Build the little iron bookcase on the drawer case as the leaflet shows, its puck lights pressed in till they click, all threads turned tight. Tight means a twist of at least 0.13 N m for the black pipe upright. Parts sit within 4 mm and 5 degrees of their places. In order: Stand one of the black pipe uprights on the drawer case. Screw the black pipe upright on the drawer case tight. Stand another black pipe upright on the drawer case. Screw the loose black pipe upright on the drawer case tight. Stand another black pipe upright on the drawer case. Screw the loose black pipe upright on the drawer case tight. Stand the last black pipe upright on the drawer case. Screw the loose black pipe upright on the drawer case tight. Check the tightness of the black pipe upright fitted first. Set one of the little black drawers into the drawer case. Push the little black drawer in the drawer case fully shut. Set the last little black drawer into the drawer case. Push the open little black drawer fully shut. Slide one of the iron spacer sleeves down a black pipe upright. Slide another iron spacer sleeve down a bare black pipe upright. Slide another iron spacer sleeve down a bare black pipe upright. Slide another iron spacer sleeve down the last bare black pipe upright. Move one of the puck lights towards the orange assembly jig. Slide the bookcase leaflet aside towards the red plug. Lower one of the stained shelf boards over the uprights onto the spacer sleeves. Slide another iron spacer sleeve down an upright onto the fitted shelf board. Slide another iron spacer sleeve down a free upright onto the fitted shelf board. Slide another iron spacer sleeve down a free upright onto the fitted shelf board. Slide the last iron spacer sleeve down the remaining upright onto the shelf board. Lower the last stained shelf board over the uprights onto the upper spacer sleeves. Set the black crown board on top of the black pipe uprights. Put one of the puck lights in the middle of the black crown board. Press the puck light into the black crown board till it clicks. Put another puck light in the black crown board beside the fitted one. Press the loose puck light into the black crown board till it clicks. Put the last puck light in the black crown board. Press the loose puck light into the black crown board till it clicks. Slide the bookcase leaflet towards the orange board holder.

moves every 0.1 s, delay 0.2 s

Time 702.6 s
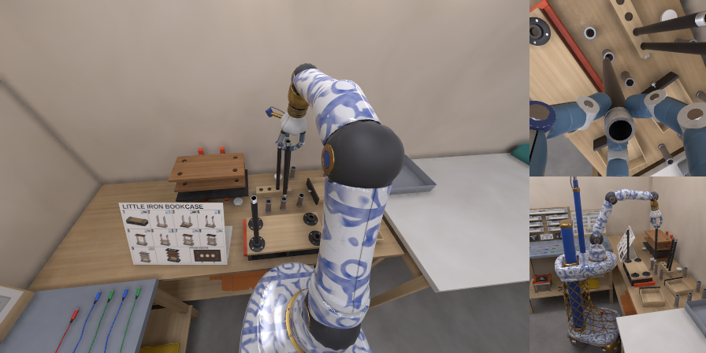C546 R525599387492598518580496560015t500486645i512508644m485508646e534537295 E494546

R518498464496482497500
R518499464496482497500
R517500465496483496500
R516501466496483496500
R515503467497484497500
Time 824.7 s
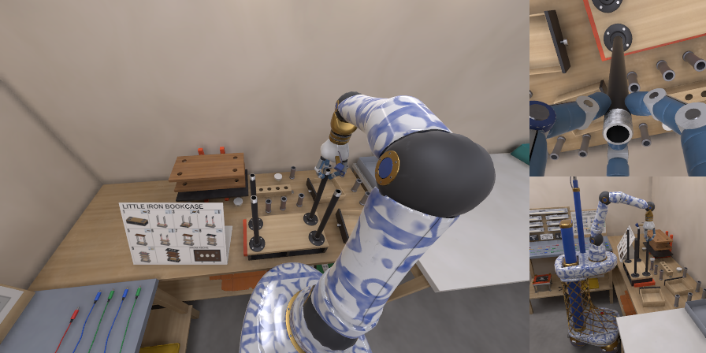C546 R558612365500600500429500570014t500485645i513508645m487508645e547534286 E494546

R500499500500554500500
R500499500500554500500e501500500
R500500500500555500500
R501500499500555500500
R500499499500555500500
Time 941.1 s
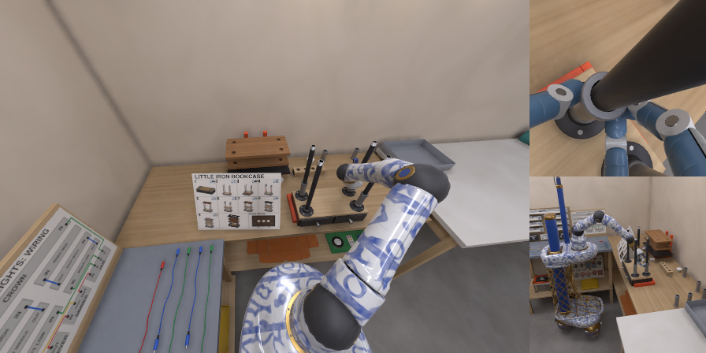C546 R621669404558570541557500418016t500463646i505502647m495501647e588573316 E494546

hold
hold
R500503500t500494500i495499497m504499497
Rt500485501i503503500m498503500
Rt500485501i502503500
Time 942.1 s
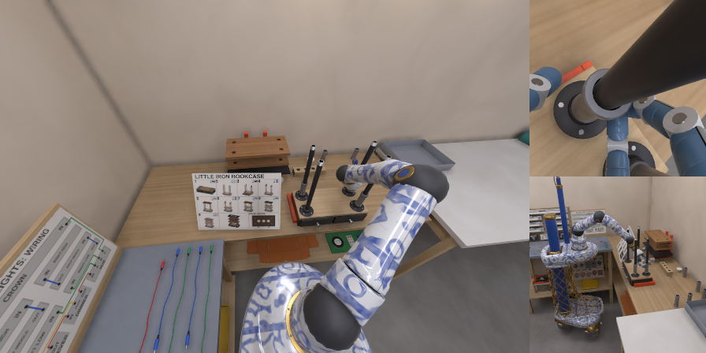C546 R621670404558570541557501418033t500443647i507504647m493504647e588574316 E494546

hold
R498496497
R494491493
R490483488500499500500
R487476487500498500500
R483467492500496500500
R479460499500494500500
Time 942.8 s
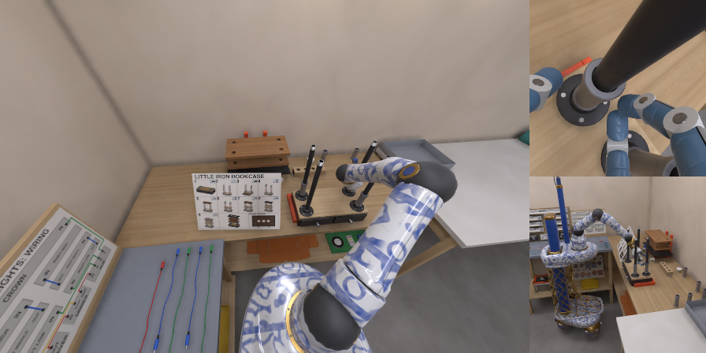C546 R618664400558570542558501419033t500444647i507504647m493504647e586569313 E494546

R478456505500493499500e485474483
R478454508501492499500e485477483
R479454510501492499500e484478483
R478453510501491499500e484480484
R479454510500491500500
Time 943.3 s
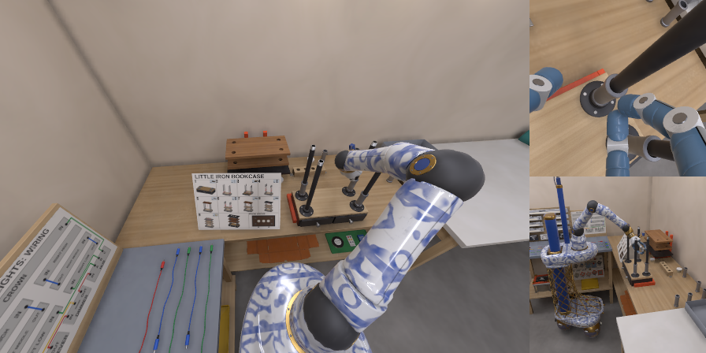C546 R606642402553568550568501427033t500444647i507504647m493504647e579554304 E494546

R479454510500491500500
R479455510501492499500
R479455510502492499500
R479454510501491500500
R480456509501491500500
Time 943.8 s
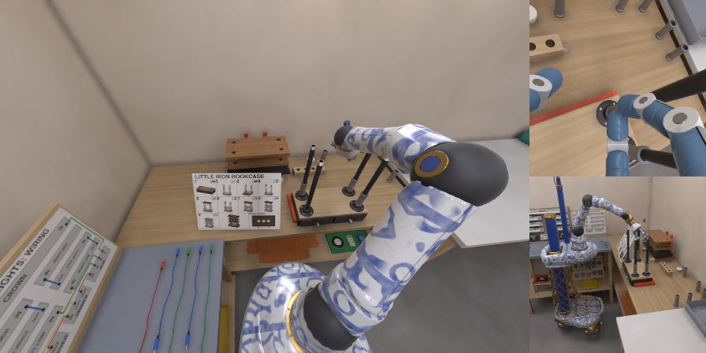C546 R594617407546567559579500439033t500444647i507504647m493504647e570545296 E494546

R485466508501493499500e499497493
R490477506501496499500
R495489503500498500500
hold
hold
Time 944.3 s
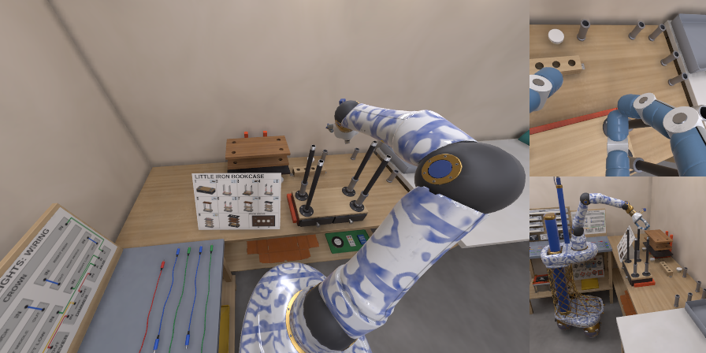C546 R585598411539565565586500449033t500444647i507504647m493504647e567542291 E494546

hold
hold
hold
R501500500
hold
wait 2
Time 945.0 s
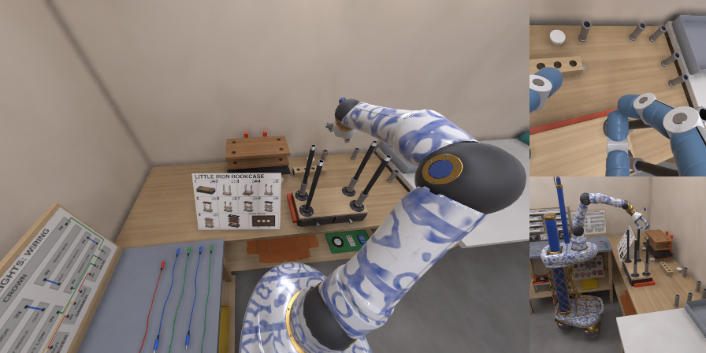C546 R586598411538566565586500449033t500444647i507504647m493504647e568542291 E494546

B501498500
B502493500
B504486500
B505478500
B507470501
B509464501
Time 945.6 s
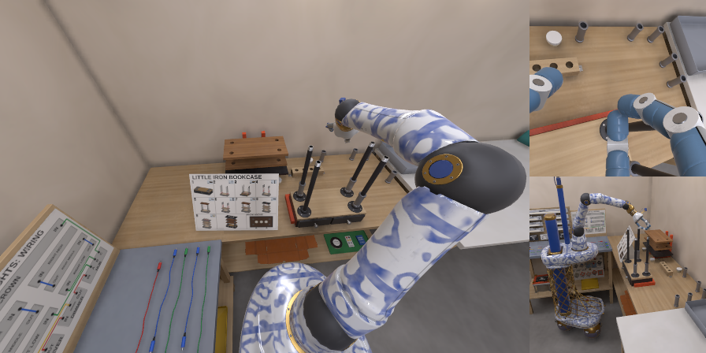C546 R586598412538565565586500449033t500444647i507504647m493504647e567542291 E494546

B511458500
B512452500
B514446501
B515442501
B515440501
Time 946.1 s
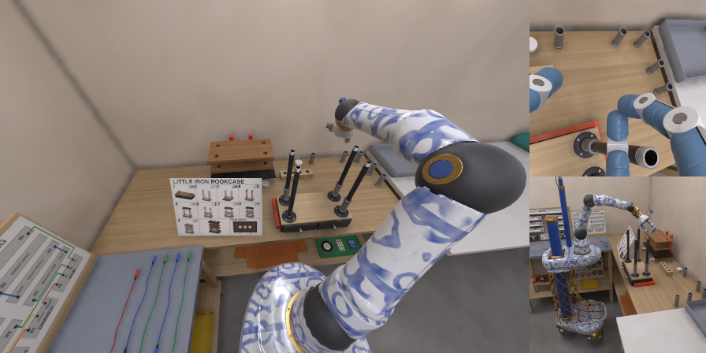C546 R586598412538566565586500449033t500444647i507504647m493504647e565542290 E494546

B516436501
B516435501
B516435501
B516435501
B516435501
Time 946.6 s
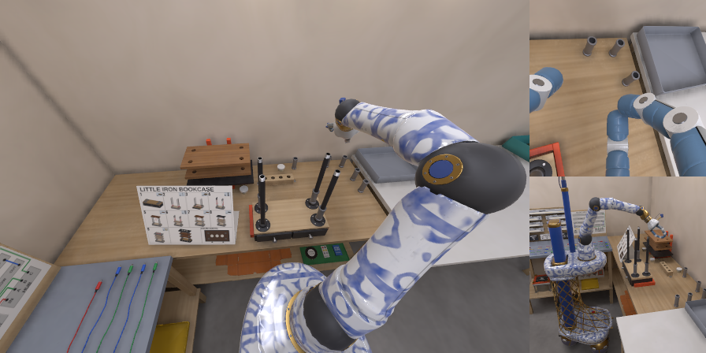C546 R585598411538566565586500449033t500444647i507504647m493504647e564542290 E494546

B516438501
B515441501
B514446501
B513450500
B511455500
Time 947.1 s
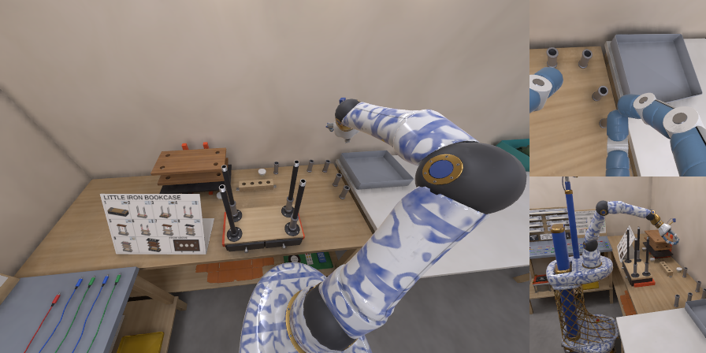C546 R586598411538566565586500449033t500444647i507504647m493504647e565542290 E494546

B509462501
B508469501
B506477500
B504483500
B502491500
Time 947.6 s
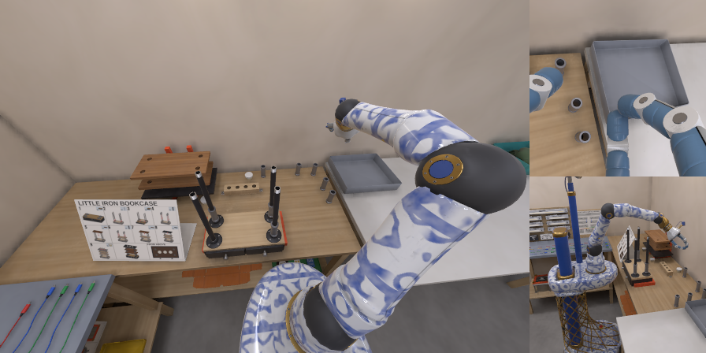C546 R586598411538566565586500449033t500444647i507504647m493504647e566542290 E494546

hold
hold
hold
hold
hold
